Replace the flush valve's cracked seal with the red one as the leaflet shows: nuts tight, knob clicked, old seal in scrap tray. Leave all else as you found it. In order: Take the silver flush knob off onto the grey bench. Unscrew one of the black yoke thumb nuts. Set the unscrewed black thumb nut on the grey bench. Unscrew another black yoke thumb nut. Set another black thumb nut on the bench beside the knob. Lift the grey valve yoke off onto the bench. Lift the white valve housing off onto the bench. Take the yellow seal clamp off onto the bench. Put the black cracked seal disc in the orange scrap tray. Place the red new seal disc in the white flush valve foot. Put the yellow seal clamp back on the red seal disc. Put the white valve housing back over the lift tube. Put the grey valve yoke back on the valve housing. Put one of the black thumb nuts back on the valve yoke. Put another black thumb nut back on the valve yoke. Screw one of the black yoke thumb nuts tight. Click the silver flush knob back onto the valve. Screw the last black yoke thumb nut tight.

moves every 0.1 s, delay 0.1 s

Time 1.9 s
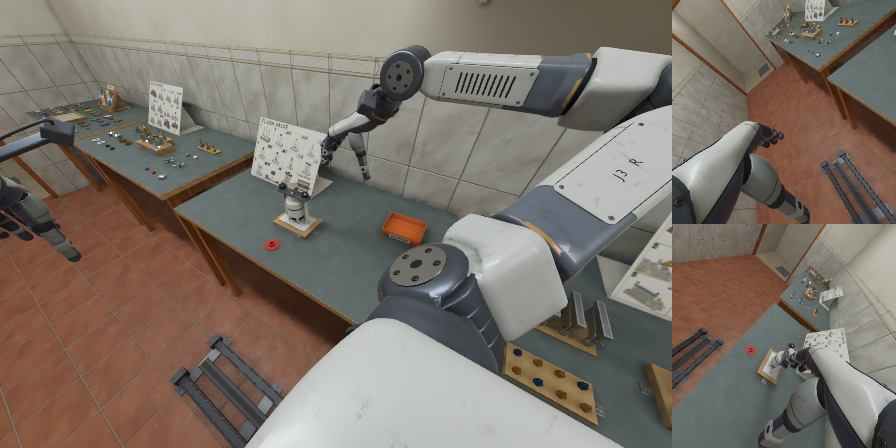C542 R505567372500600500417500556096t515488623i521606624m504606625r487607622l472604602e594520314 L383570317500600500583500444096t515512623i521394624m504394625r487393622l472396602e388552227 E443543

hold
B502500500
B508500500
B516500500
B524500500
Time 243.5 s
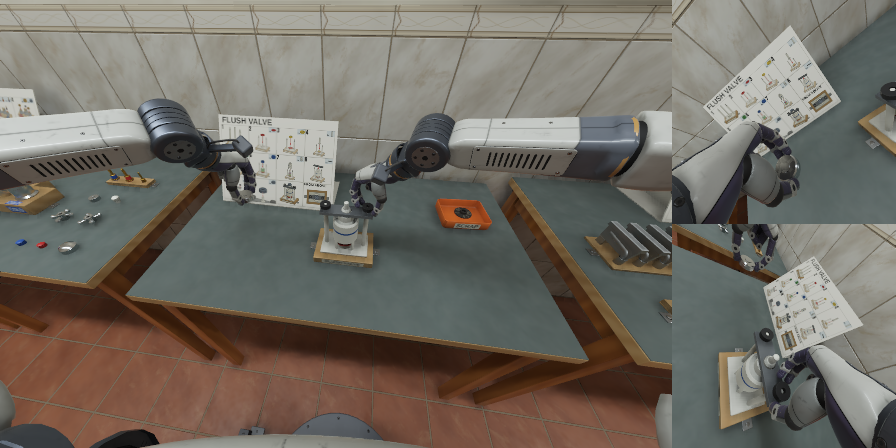C544 R519592358501600500430500572034t515522624i524572625m506572626r490540566l479539559e604529296 L443586364500600500485500401034t516478624i524430626m507429626r490457556l478458551e375531287 E503545

R500500501500459500500
R500500500500457500500e493529513
R500501500500453500500
R500501500500448500500
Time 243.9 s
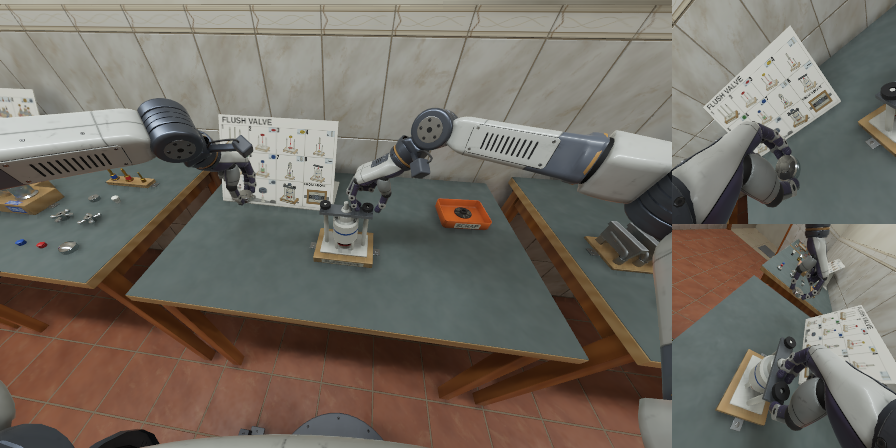C544 R519592358501600500402501521034t515522624i524572625m506572626r490540566l479539559e604540300 L443586364500600500485500401034t516478624i524430626m507429626r490457556l478458551e375531287 E503545

R500501500499443500500e459517525
R499500501499442500500
R499500501500441500500
R499501500500442499500t500505500i499495500m500495500e439502520
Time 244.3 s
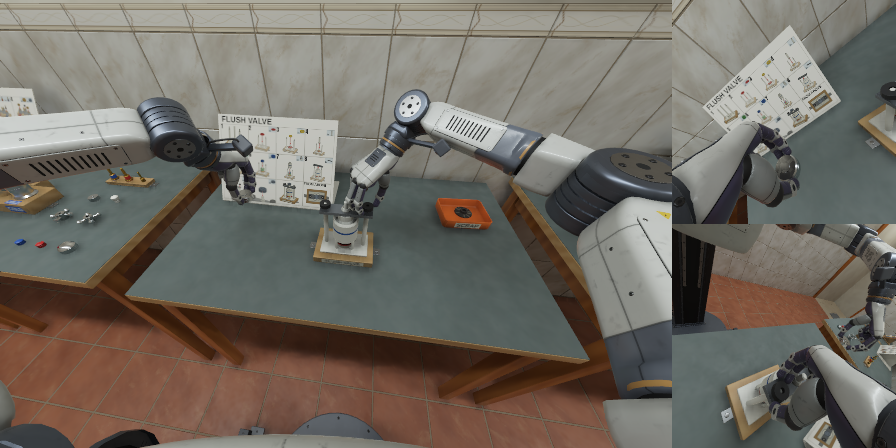C544 R519591358499600500417500444034t515522624i524572625m506571626r490540566l479539559e589547309 L443586364500600500485500401034t516478624i524430626m507429626r490457556l478458551e375530287 E503545

R500500500500450499500
R500499500500459498500t500505500i500495500m500494500
R500501499500464498500t500499500i500495500m500494500e461484504
R500500500500473498500i500495500m500494500e471477499
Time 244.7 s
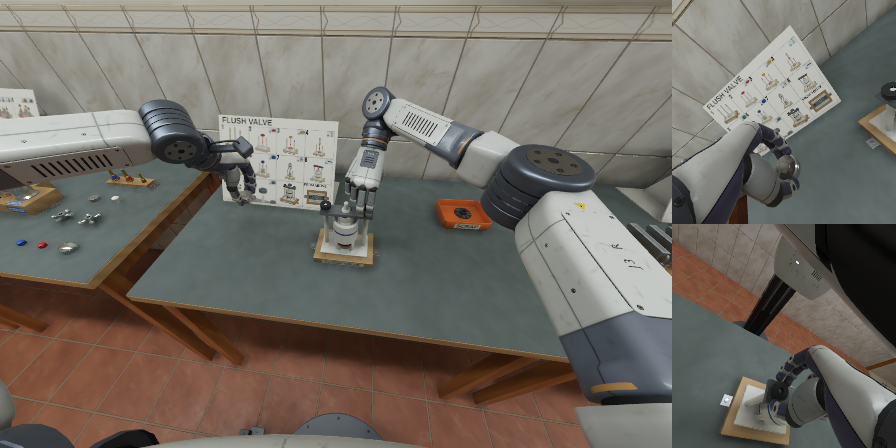C544 R519592358499600499470499405025t515526625i524566625m506565626r490540566l479539559e568549316 L443587364500600500485500401034t516478624i524430626m507429626r490457556l478458551e375531287 E503545

R501499501501486498500i500495500m500494500
R501499500501496499500i500499500m500494500
Rt500505499i500498499m500498498
Rt500510498i499496498m500497497r500500498l500501498
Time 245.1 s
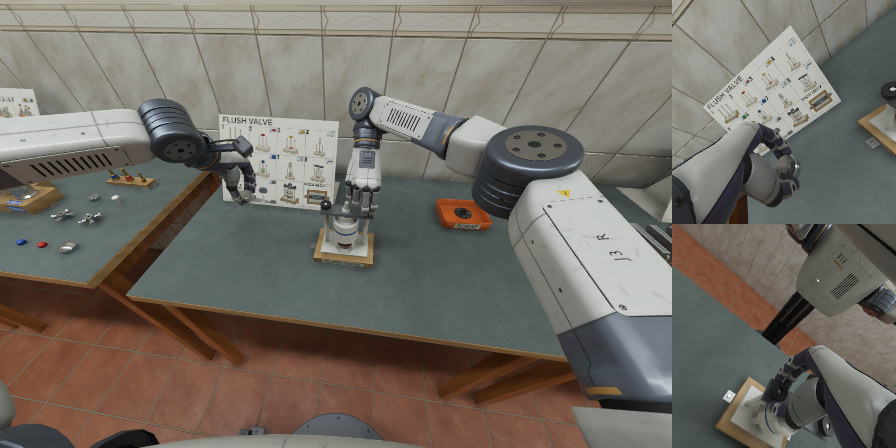C544 R519592358500600500488500401023t515523625i524563626m506560627r490540566l479539559e561543316 L443586364500600500485500401034t516478624i524430626m507429626r490457556l478458551e375531287 E503545

R501500501500504499500t501513497i499494498m500495497r500500497l501500497
R501500501500523499500r500500497l501500497
R501500500500544500500r500500497l501500497e542498494
R501500500501556500500t501506499i499496499m499495498r500500497
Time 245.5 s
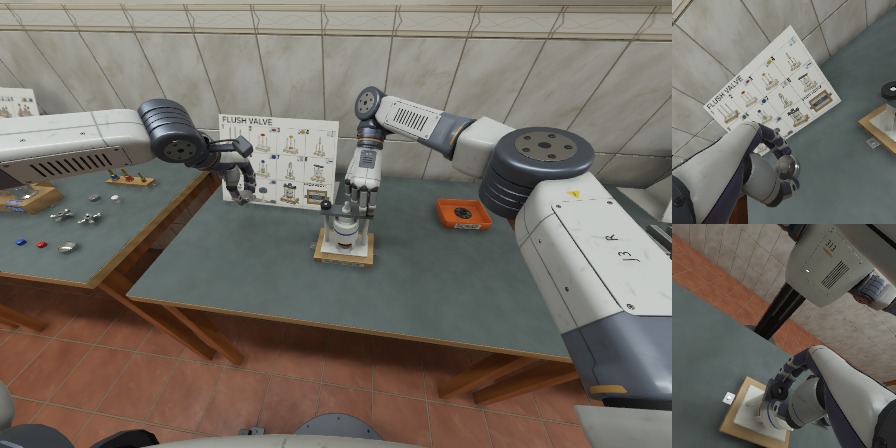C544 R519592358501600500467500405021t515526624i524563625m507561626r490540563l479539556e564543316 L443586364500600500485500401034t516478624i524430626m507429626r490457556l478458551e376531287 E503545

R501499500500559500500t502508499i499496499r500500497l500500498e561492483
R501499500500559501500t502509498i499495499m500494497r500500497l500500498e560487477
R501500500501559501500t503511497l500500498
R501500499501559501500r500501498l500501498e548479471
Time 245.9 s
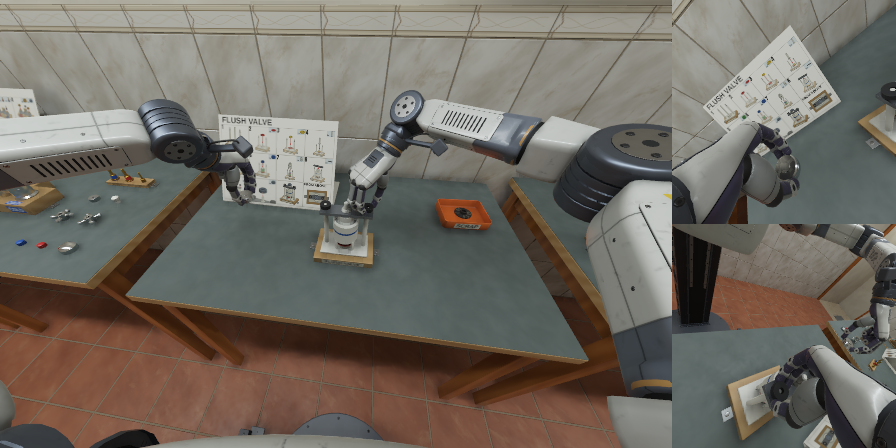C544 R519592358501600500408501460021t514526624i524563625m506561625r491540559l479539553e586540309 L443586364500600500485500401034t516478624i524430626m507429626r490457556l478458551e375531287 E503545

R501499499500558501500t503510498e534469472
R501499498500553501500m499493497r499501498l500501499
R500499498501547501500e502452478
R500500498501540500500
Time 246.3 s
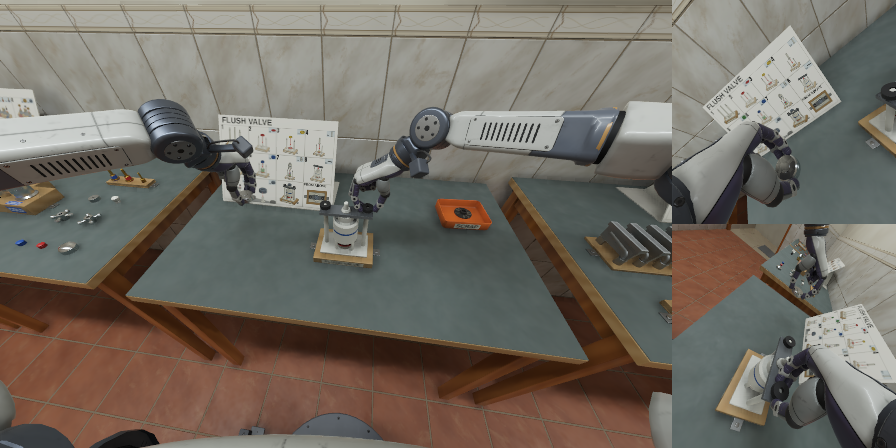C544 R519592358500600499407501536021t514527624i524563625m506562625r490541557l479540552e600528298 L443587364500600500485500401034t516478624i524430626m507429626r490457556l478458551e375531287 E503545

R500499498501533500500i499494498r500502499l500501499
R499500498500527500500e466451486
R499500498500524500500
R500499497500524499500e453457486
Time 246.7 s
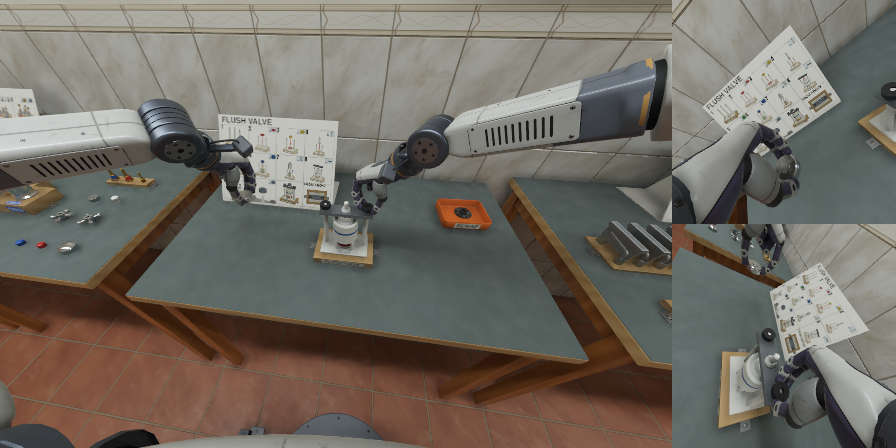C544 R519592358500600500432500574020t514527624i524562625m506562625r490542556l478541551e592508292 L443586364500600500485500401034t516478624i524430626m507429626r490457556l478458551e375531286 E503545

R500499497500524499500e464471490
R500500498500525499500e473482494
R500500498500526500500t505510498e475487496
R500499498501527499500e477490497
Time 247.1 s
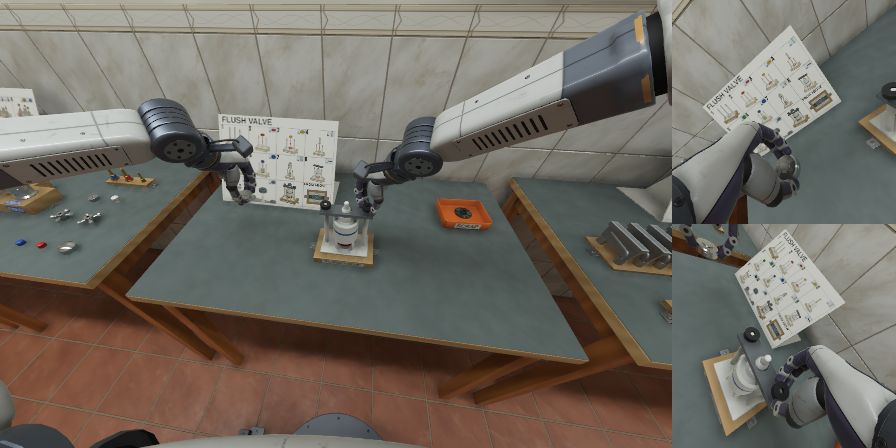C544 R519592358500600499462500592020t514527624i524563625m506562625r490543556l478541551e577496288 L443586364500600500485500401034t516478624i524430626m507429626r490457556l478458551e375531286 E503545

R499499498501529499500e484497502
R498500498500539499500e489508511
R498500498500551500500e490519521
R498499499500558500500e488529529
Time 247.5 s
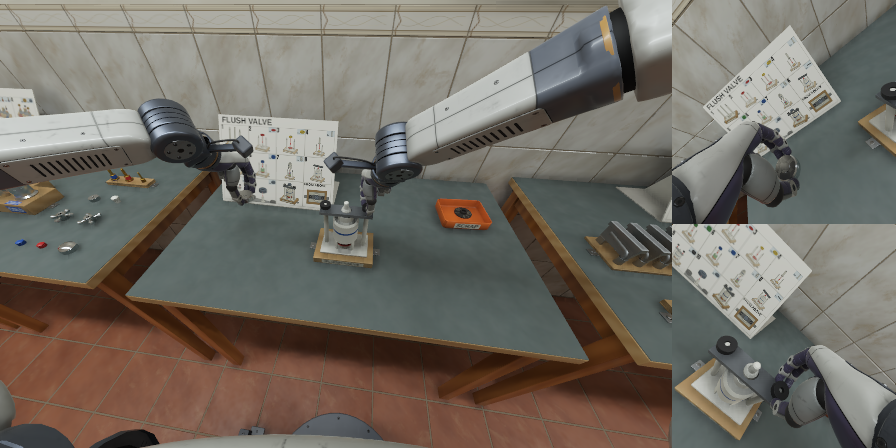C544 R520592358500600500511500599020t515527624i524563625m506562625r490543556l478541551e571495290 L443586364500600500485500401034t516478624i524430626m507429626r490457556l478458551e375531287 E503545

R498499499500558499500e486537534
R497499499500558499500e485545536
R498499499500558499500e480546532
R498500499500559499500
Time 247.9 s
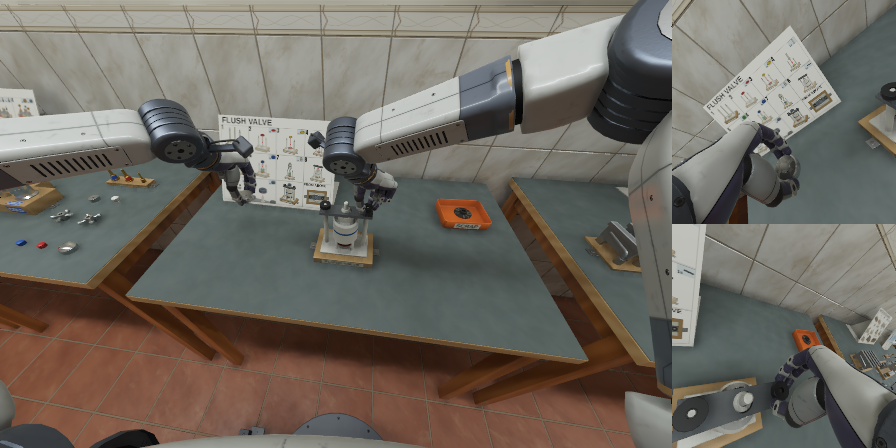C544 R520592358499600500581500559020t515527624i524563625m506562625r490543556l478541551e566509303 L443586364500600500485500401034t516478624i524430626m507429626r490457556l478458551e375531287 E503545

R498499500500559499500t502507498i499495498m500495498
R498499500500558499500t500503500i500498500m500499500
R498499500500551500500t500499500i500501500m500501500e480529512
R499499500499512500500t500497500i500503500m500503500e495509504
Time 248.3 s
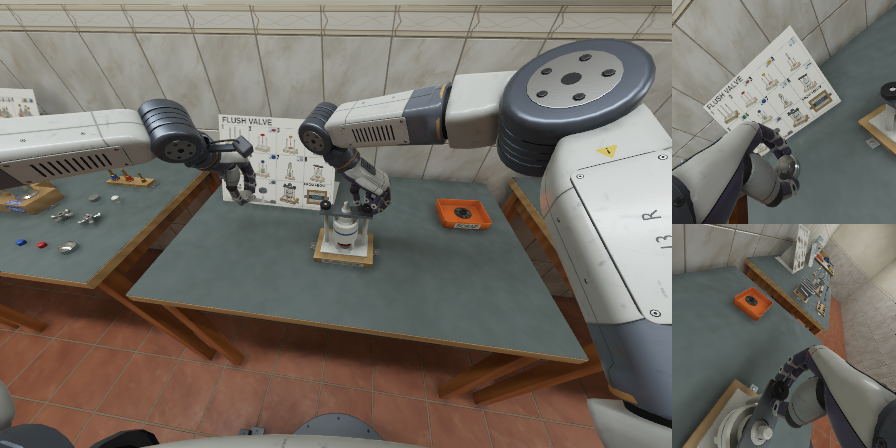C544 R520592358500600500598500481022t515527624i524564626m506563626r490543556l478541551e555522311 L443586364500600500485500401034t516478624i524430626m507429626r490457556l478458551e375531287 E503545

R500500500499470500500t500494500i500504500m500504499
R500499499500447500500t500495500i500507500m500508499r500500503l500499504
R500499499500442500500t500498500i500505500r500499504l500499503
R500500500500442500500m500503500r500498507l501498505
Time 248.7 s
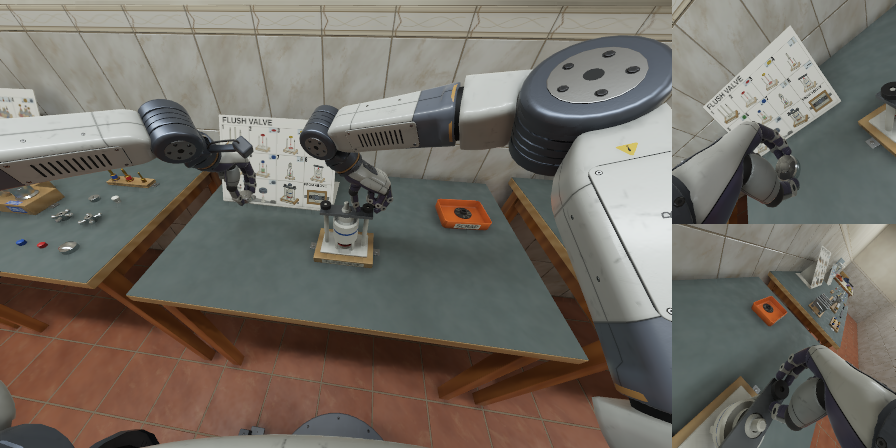C544 R519592358500600500598500521033t515522624i524570626m506570625r490542558l478541553e559522311 L443586364500600500485500401034t516478624i524430626m507429626r490457556l478458551e375531287 E503545

R500500500500442500500r500499504l500500503
R500500500500442500500r500501503l500500503e548493485
R500500499500442501500r500500502l500500503
R500500499500442501500r500500502l500500502e553507483
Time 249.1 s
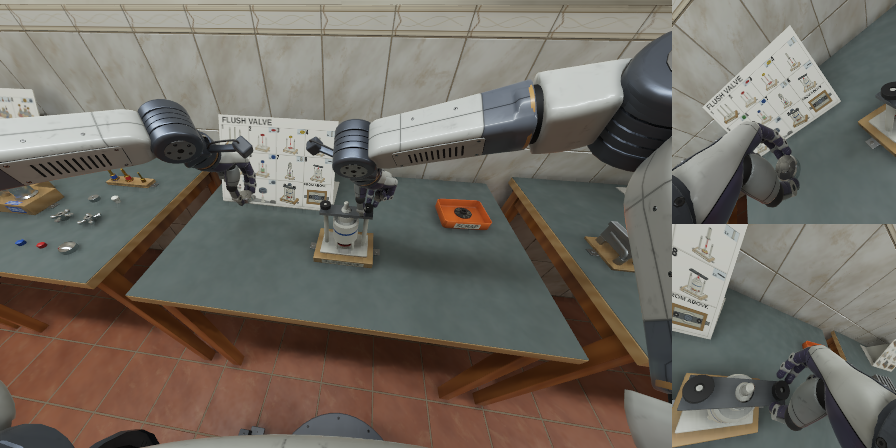C544 R519592358501600499550500587035t515522624i524572626m506572625r490542563l478540557e576518305 L443586364500600500485500401034t516478624i524430626m507429626r490457556l478458551e375531287 E503545

R501500500500443501500
R501500501500448501500r500499501l501500501e542515484
R501500501500453501500r500499501
R501500501500456501500r500499501
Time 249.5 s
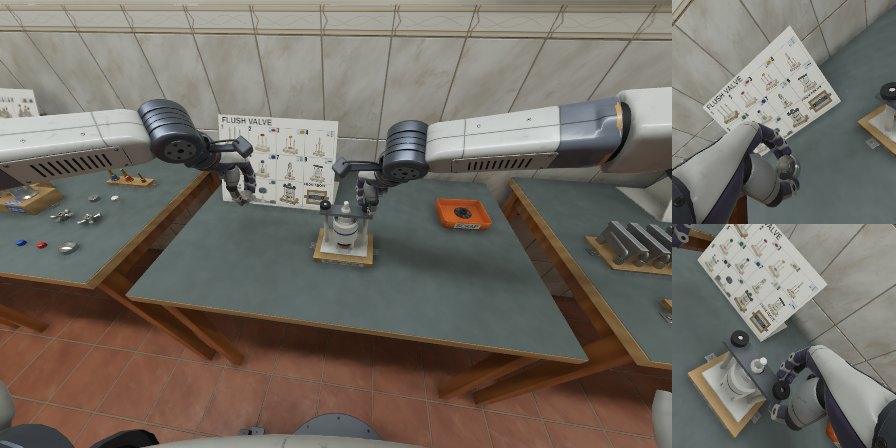C544 R519592358501600500474501597035t515522624i524572626m506572625r490541565l478540559e596522298 L443586364500600500485500401034t516478624i524430626m507429626r490457556l478458551e375531287 E503545

R501500501500460501500l500499501
R501501502500462501500e513522500
R501501502499462501500e507521503
R500501501499461501500
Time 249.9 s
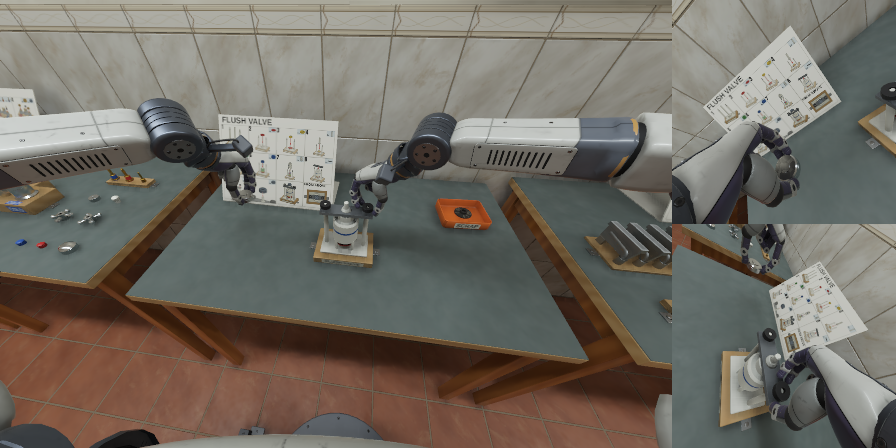C544 R519592358501600500426500567035t515522624i524572626m506572625r490540566l479539560e604530296 L443586364500600500485500401034t516478624i524430626m507429626r490457556l478458551e375531287 E503545

R500500500500459500500
R500501500500455500500
R500501501500449500500e476526521
R500501501500445500500
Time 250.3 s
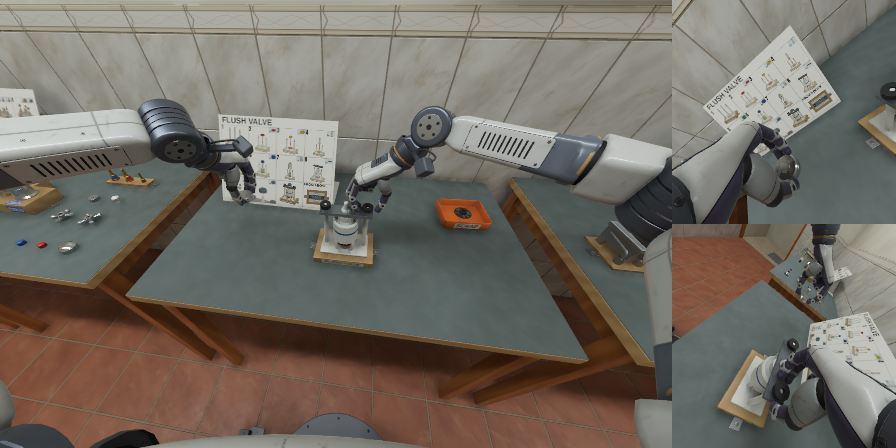C544 R519592358501600500401501512035t515522624i524572626m506572625r490540566l479539560e603542301 L443586364500600500485500401034t516478624i524430626m507429626r490457556l478458551e375531287 E503545

R499500501500443500500e454511525
R499501500499441500500
R499500500500441499500
R500500499500445499500t500505500i500494500m501495500e442498517
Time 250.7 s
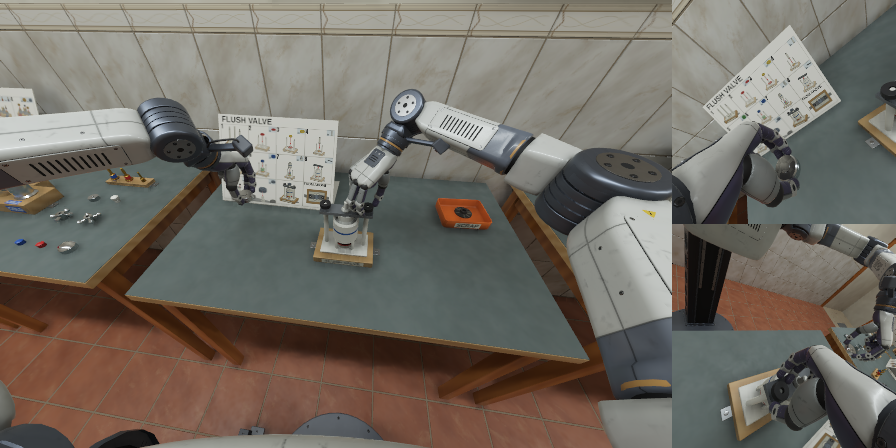C544 R519592358499600500423499436034t515522624i524572626m506571625r490540566l479539560e586548311 L443586364500600500485500401034t516478624i524430626m507429626r490457556l478458551e375530287 E503545

R500500500500455499500
R500499500500463498500i500494500m500495500e459491506
R500500500501468498500t500499500i500494500m500495500e466480502
R500499500501479498500i500494500m500495500
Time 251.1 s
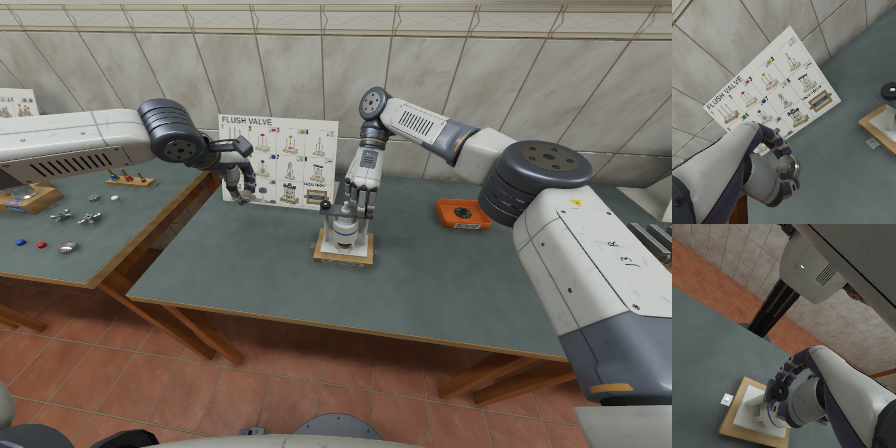C544 R519592358499600499475499403026t515525625i524565626m506566625r490540566l479539560e566547316 L443586364500600500485500401034t516478624i524430626m507429626r490457556l478458551e375531287 E503545

Ri500494500m500495500
Ri499499499m500495500
Rm500495500
Rt500504499i499495499m500499499
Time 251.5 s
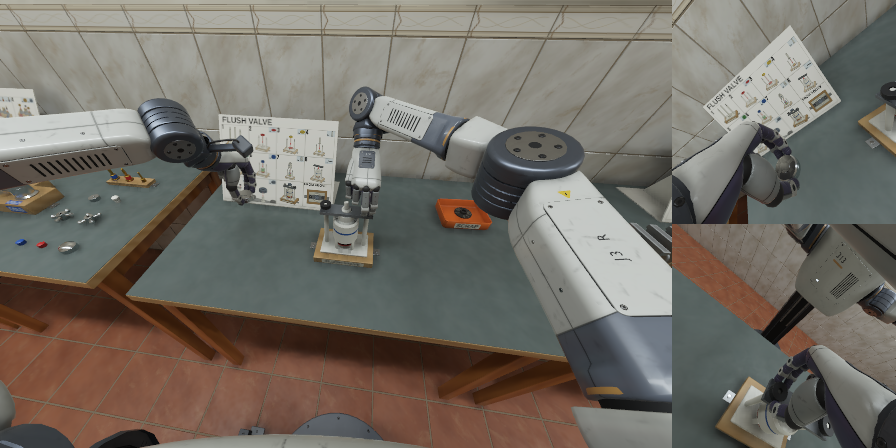C544 R519592358500600500488500401024t515523625i524563626m506561626r490540566l479539560e561543316 L443586364500600500485500401034t516478624i524430626m507429626r490457556l478458551e375531287 E503545

R501500501500512499500t500508499i499492499m500497498r500500499l500500498e509496498
R501501501500534500500t501512497i499491498m499495497r500500497l501500497
R502501501501551500500t501512497i499491497m499494497
R502500501500559500500r500500497l501501497e560494486
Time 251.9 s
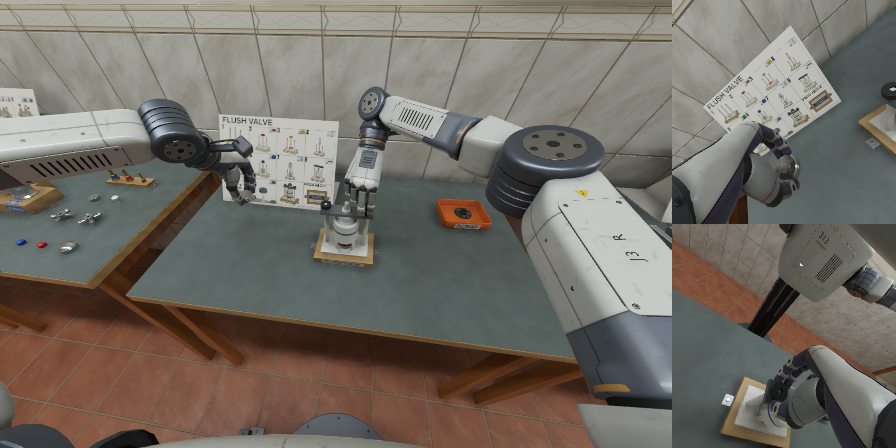C544 R519592358500600500459500409021t514525624i524561626m506561625r490540564l479539558e566542316 L443586364500600500485500401034t516478624i524430626m507429626r490457556l478458551e375531287 E503545

R501500501500560500500t503511498r500500497
R501500501500560501500m500494498r500500497l501500498e559487475
R502500500501560501500i498492498r500500497l500500498
R502500500501560501500e543473470
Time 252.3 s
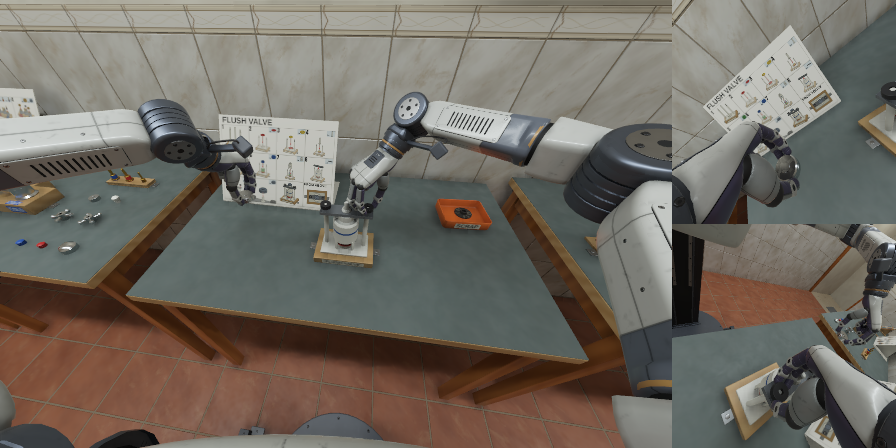C544 R519592358501600500405501469020t513526624i525560626m506561625r490540561l479539555e589539308 L443586364500600500485500401034t516478624i524430626m507429626r490457556l478458551e375531287 E503545

R502500499501556501500t505511498r500501497l500500498
R501500499500550501500e511456476 Li500503499m499505498
R501500498500545501500i498491497l500501498
R500500498500537500500
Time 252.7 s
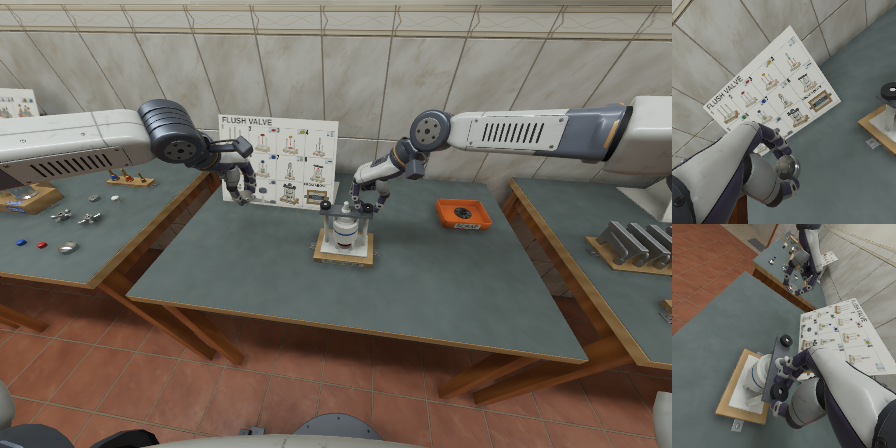C544 R519592358500600500410501543020t514526624i525561626m506561625r491541558l479540553e600526297 L443586364500600500485500401034t516478624i524430625m507429625r490457556l478458551e375531287 E503545

R500500497500530500500r499501499
R500500497500525500500e462451486
R500500497500524500500i498491497m500494498r500501499l500501499
R500500497500524499500e456462487
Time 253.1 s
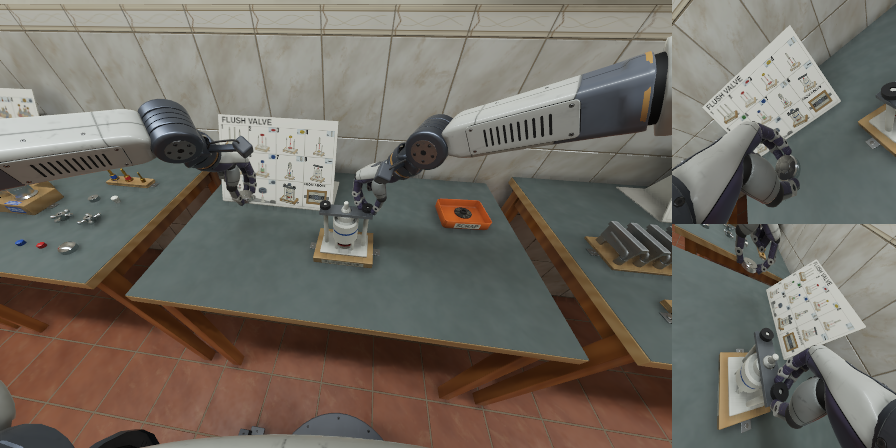C544 R519592358500600500435500576020t514526624i524561626m506561625r490541557l478541552e590506292 L443586364500600500485500401034t516479624i524430625m506429625r490457556l478458551e375531286 E503545

R500500497500525499500t505511498r500502499e469478492
R500500497500526500500e476486495
R500500497500527500500e476488497
R499500497500528500500e481494500
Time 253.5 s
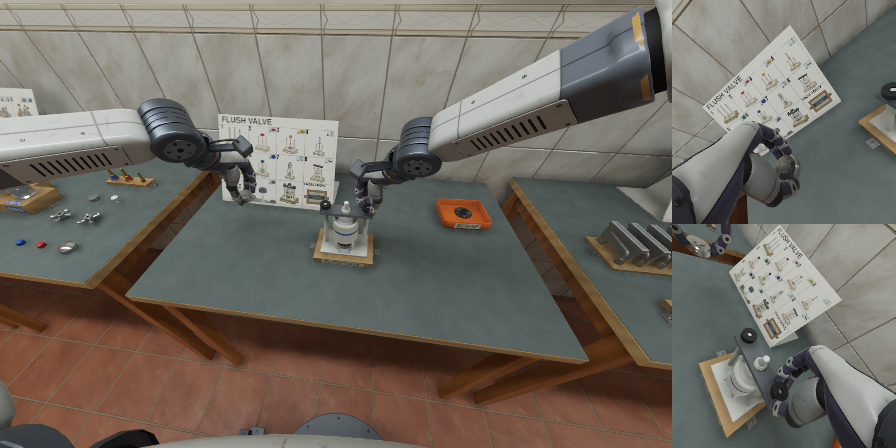C544 R519592358500600500466500594020t515526624i524561626m506561626r490543556l478542551e576495288 L443586364500600500485500401034t516479624i524430625m506429625r490457556l478458551e375531286 E503545

R499500497500534499500e488503507
R499501498500545499500e491514516
R498501498500554500500i497489496e489524525
R498500498500559500500e487534532
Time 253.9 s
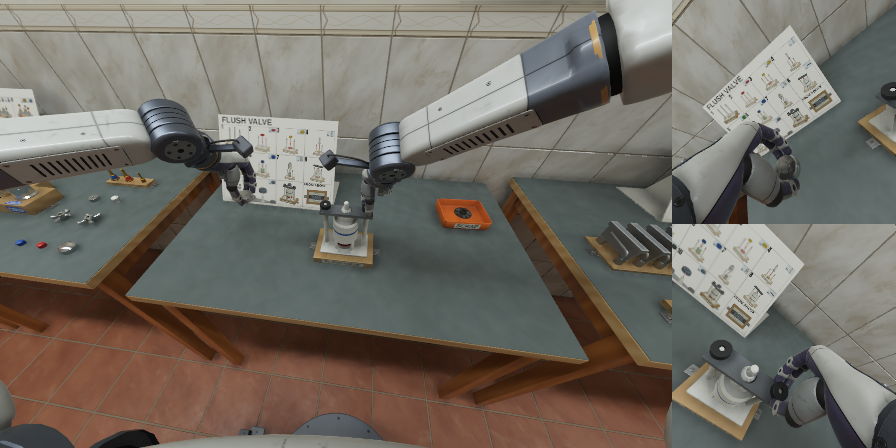C544 R520592359500600500520500598020t515526625i524562626m506561626r490543556l478542551e570496291 L443586364500600500485500401034t516479624i524430625m506429625r490457556l478458551e375531287 E503545

R498500498500559500500e486542535
R498500498500559500500e481545534
R498500498500559500500
R497500499500559499500
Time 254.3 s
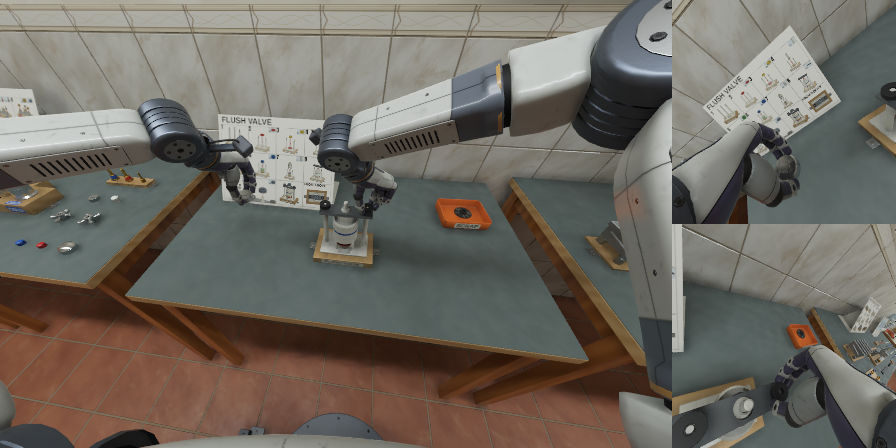C544 R520592358499600500586500550020t516526625i523562626m506561626r490543556l478542551e565512304 L443586364500600500485500401034t516479624i524430625m506429625r490457556l478458551e375531287 E503545

R497500499500559499500t502505499i499495499m500497499
R497500499500558500500t499500500i500500501m500501500e477534515
R498500500500534500500t500498500i500502500m500502500e492528511
R499501500499490500500t500495500i500503499m500503499
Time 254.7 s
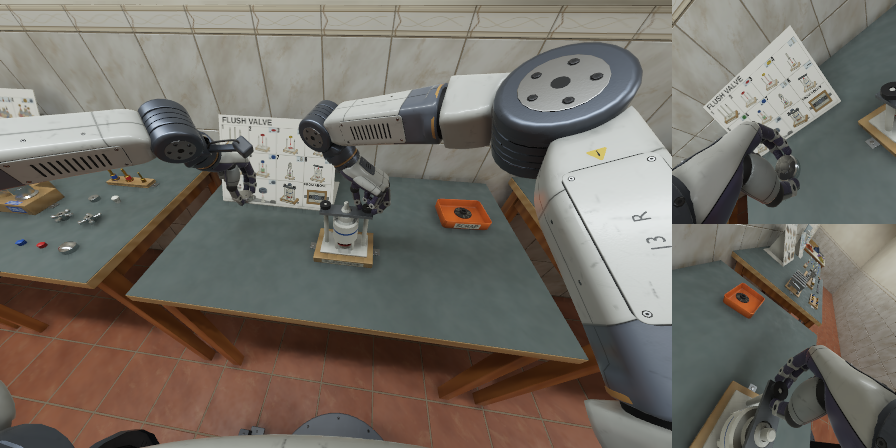C544 R520592358500600501596500473023t515526625i524564627m506563626r490543556l478542551e554523311 L443586364500600500485500401034t516479624i524430625m506429625r490457556l478458551e375531287 E503545

R499500499500456500500t500492500i499509499m500509499r500499502l500499501
R499499499500443500500t500497500i500509499m500510499r500496503l501498505
R500499500500442500500i500505499m500507499r500499505l500499504
R501500501500443500500t500502500i501500500m500501500r500499504l501498504
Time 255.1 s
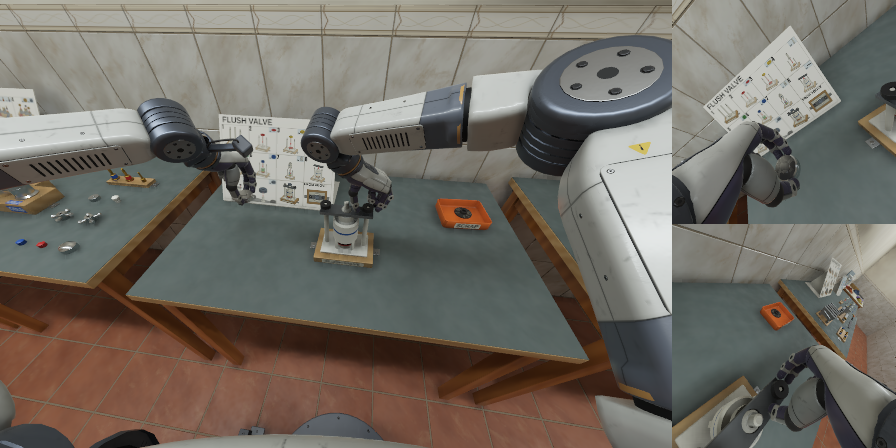C544 R519592358500600500595500531037t515520625i523573626m506573625r490540558l478540554e561522310 L443586364500600500485500401034t516479624i524430625m506429625r490457556l478458551e375531287 E503545

R501500500500442500500m500498500r500501505l500499504 Lt499491499i499503500m500504500
R500500499500442501500i500499500l501499504e550498485
R500500499500442501500r500500503
R500500500500443500500r500500502e551510483
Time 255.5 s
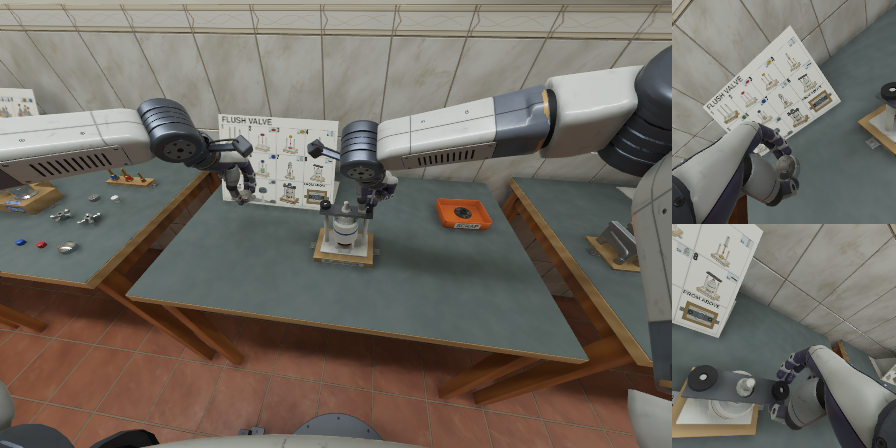C544 R519592358500600500540500591035t515522625i524571626m506572625r490541564l479539559e580519305 L443586364500600500485500401034t515478625i524430626m506428626r490457556l478458551e375531287 E503545

R500500500500445500500
R501501501500449501500r500499501e539516485
R501501501500452501500
R501500501500456501500
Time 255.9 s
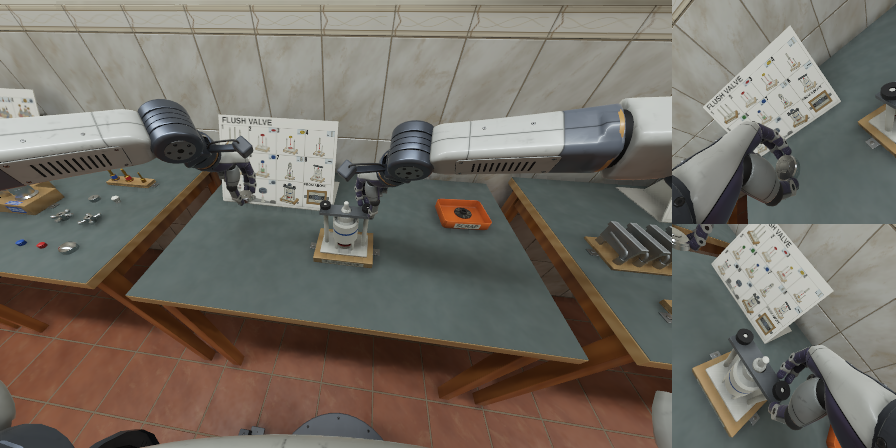C544 R519592358501600500465500594035t515522625i524571625m506572625r490540565l479539559e598524298 L443586364500600500485500401034t515478625i524430626m506428626r490457556l478458551e375531287 E503545

R501500501499460501500 Lt501492498m500505498
R501501501499462501500e509522501
R500501501499461501500
R500500501500460501500
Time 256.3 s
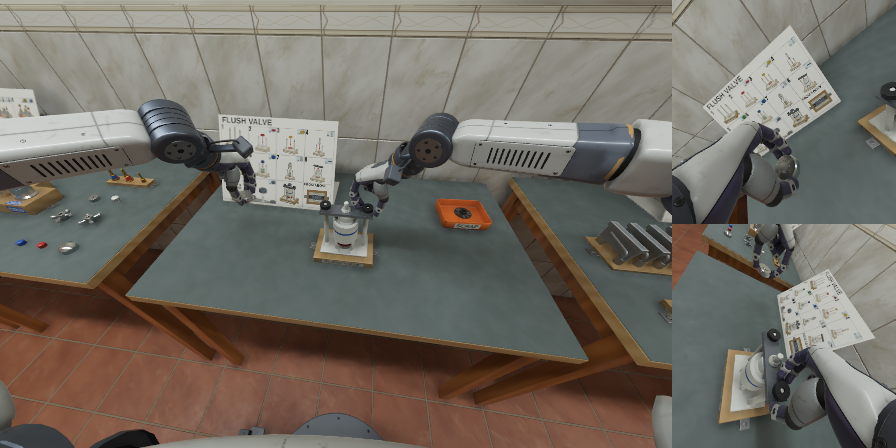C544 R519592358501600500420501559035t515522625i524571625m506572625r490540566l479539559e605533296 L443586364500600500485500401034t515478624i524430626m506428626r490457556l478458551e375531287 E503545

R500500501500456500500e490528514
R500501501500451500500
R499501500499446500500
R500501500499443500500e456514526
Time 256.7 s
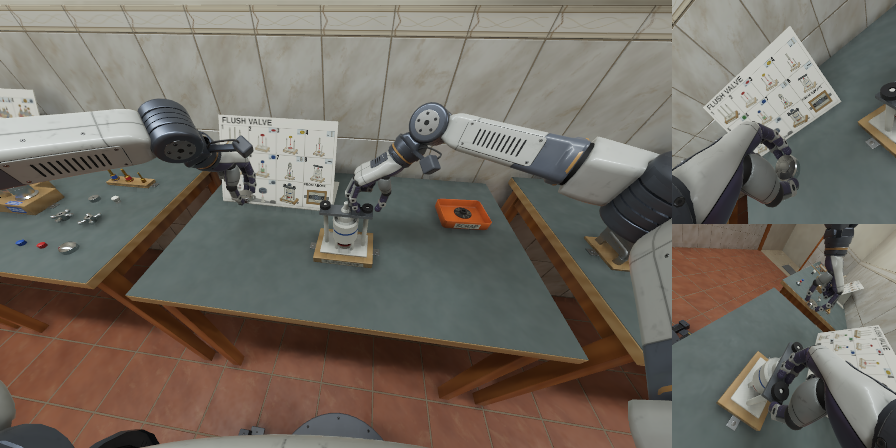C544 R519592358500600500400500498035t515522625i524571625m506571625r490540566l479539559e601544302 L443586364500600500485500401034t515478624i524430626m506428626r490457556l478458551e375531287 E503545

R499500500500442500500
R499500500500441500500
R500501500500443499500t500506500i500495500m500496500e439500519
R500500500500452498500
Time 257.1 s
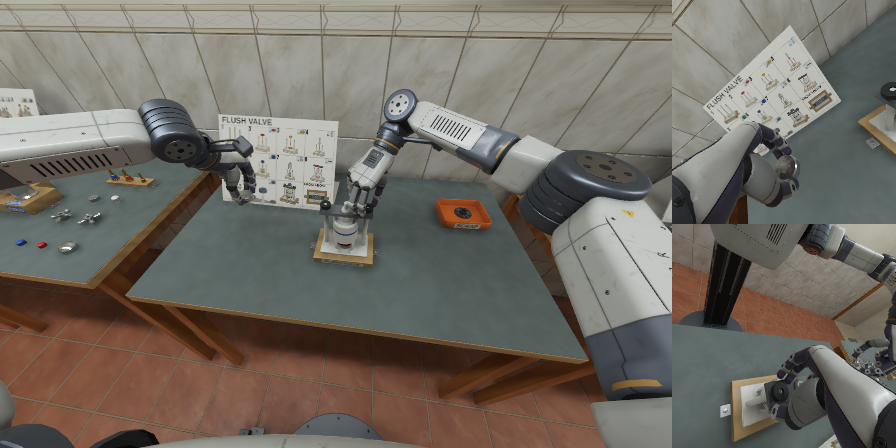C544 R519592358499600500433499426034t515522625i524571625m506571625r490540566l479539559e582549312 L443586364500600500485500401034t515478624i524430626m506428626r490457556l478458551e375531287 E503545

R500499500500460498500t500506500i500495500m500496500
R500500500500465498500t499500499i500495500m500496500e463483502
R500500500501475499500i500495500m500496500e474478501
Ri500495500m500496500
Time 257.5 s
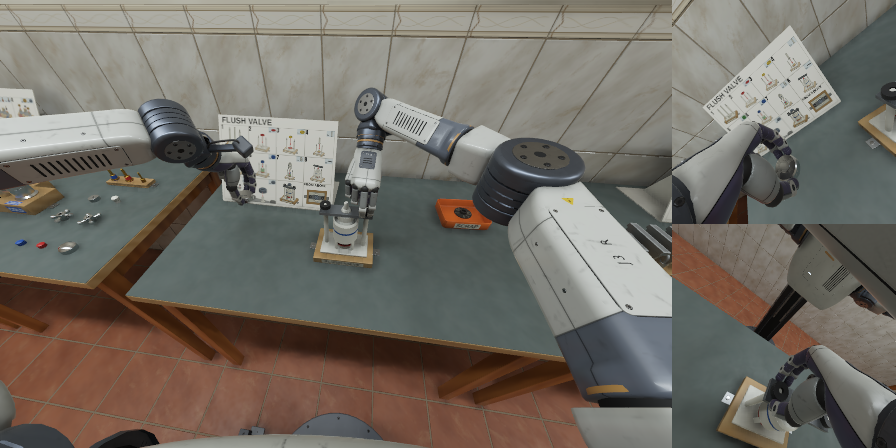C544 R519593358499600499483499401025t516525625i524564625m506566625r490540566l479539559e563547316 L443586364500600500485500401034t515478624i524430626m506428626r490457556l478458551e375531287 E503545

Ri500499500m500496500
Rm500496500
R501500501500500499500t500500501m500496500
Rt500503500i500496499m500499499
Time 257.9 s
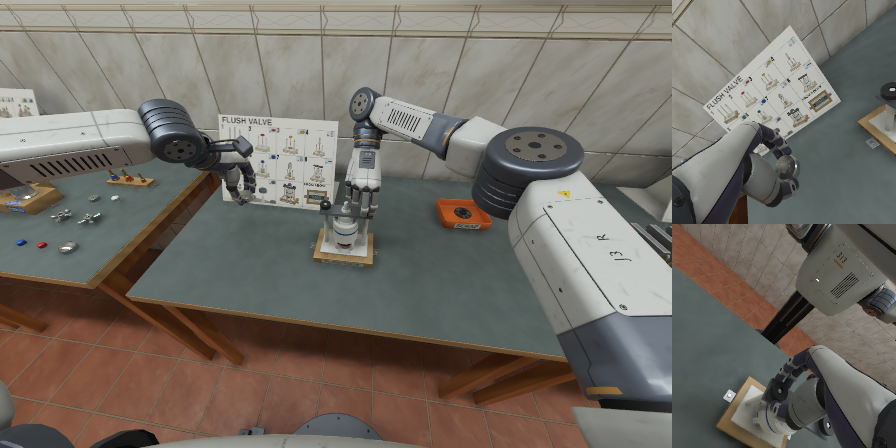C544 R519592358499600500488500401024t515524624i524564626m506562626r490540566l479539559e561543316 L443586364500600500485500401034t515478624i524430626m506428626r490457556l478458551e375531287 E503545

Rt501507499i499494499m500497499r500501499l500501499
R501501500500507500500t501511497i499492498m500496497r500500497l501500497
R501501501500528500500t501508498i499494498m500496498l501500497e525498497
R501500501501547500500t501506499r500500497l501500497
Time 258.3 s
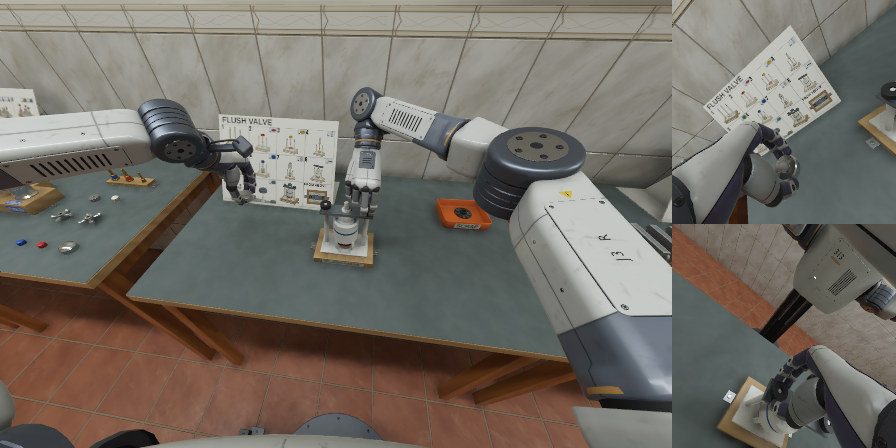C544 R519592358500600500480500402021t514526624i524562626m506561625r490540564l479539557e562543316 L443586364500600500485500401034t515478624i524430626m506428626r490457556l478458551e375531287 E503545

R501500500501557500500t501507499r500500497l500500497e558493488
R501500500500558500500t502508498i499494498
R501500500500559501500t503510498m500495499r500500497l500500498e559489477
R501500500500560501500l500501498 Lt502492499i499504499
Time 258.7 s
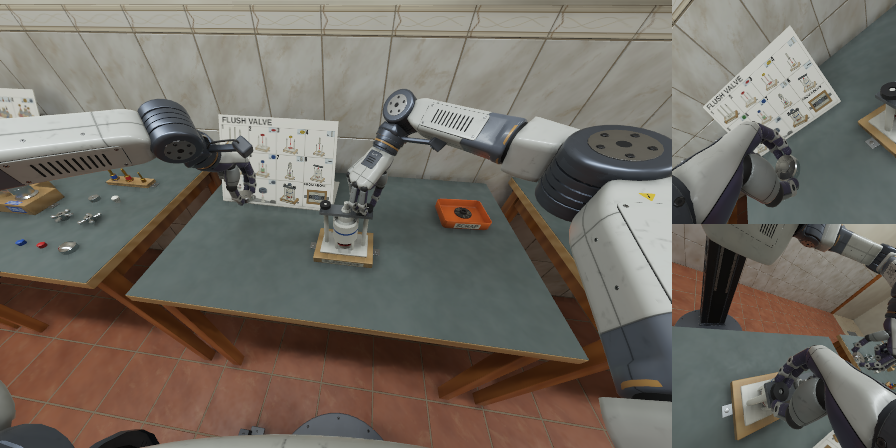C544 R519592358502600500417501445021t513526624i524562625m506562625r491540560l479539554e581541311 L443586364500600500485500401034t515478624i524430626m506428626r490457556l478458551e375531287 E503545

R502499499501560501500r500501497e545475471
R501500499501557501500m500495498
R501500499501551501500r499501498l500501499e516460475
R500500498500547501500
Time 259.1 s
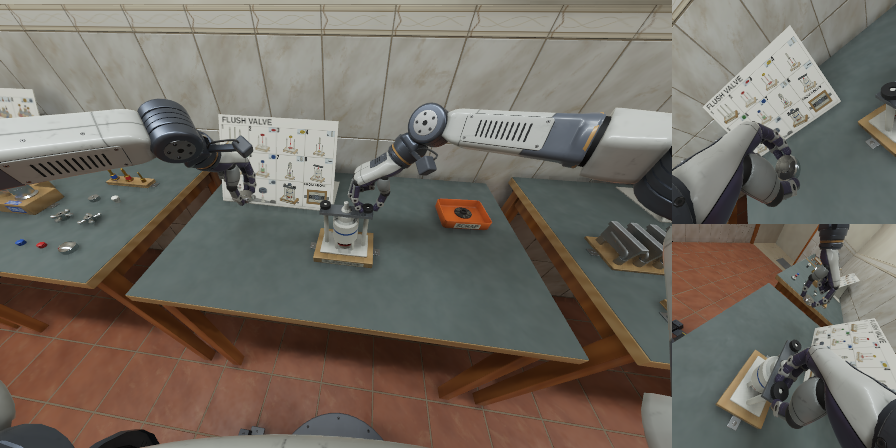C544 R519592358501600500403501523020t514527624i524562625m506562625r491541557l479540552e599532300 L443586364500600500485500401034t516478624i523430626m506429626r490457556l478458551e375531287 E503545

R500500498500540501500e484446482
R500500498500531500500t504509498i498493499r500502499l500501499
R499500498500525500500
R499500498500524499500 Lt499492498
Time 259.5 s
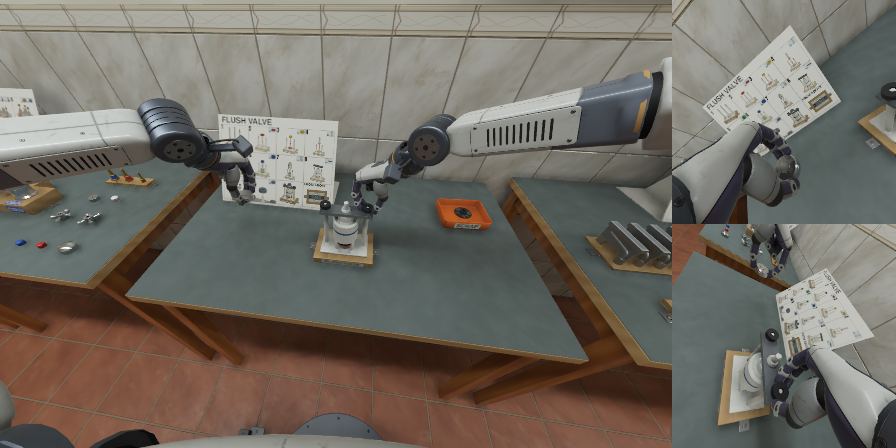C544 R519592358500600500427500569021t513527624i524562626m506562625r490542556l478541551e595512293 L443586364500600500485500401034t516478624i523430626m506429626r490457556l478458551e375531287 E503545

R500500498500524499500e452456486
R500500497500524499500e461469489
R500500497500526499500e473482494
R500500498500527499500e476488496
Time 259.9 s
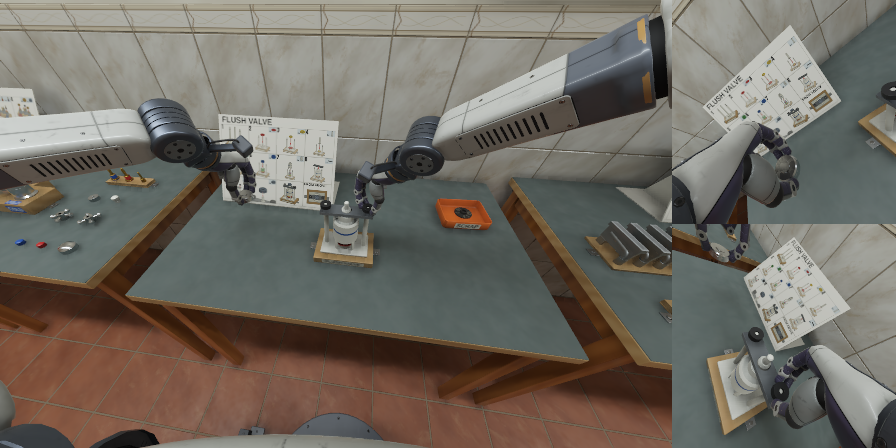C544 R520592358500600499455500589021t514527624i524562626m506563626r490543556l478542551e579497289 L443586364500600500485500401034t515478624i523430625m506429626r490457556l478458551e376531287 E503545

R500500498501527500500t505509498i499493497m500493497e479492499
R500500498501531499500e486499504
R499500498500542499500e490510513
R499500499500552500500e489521523
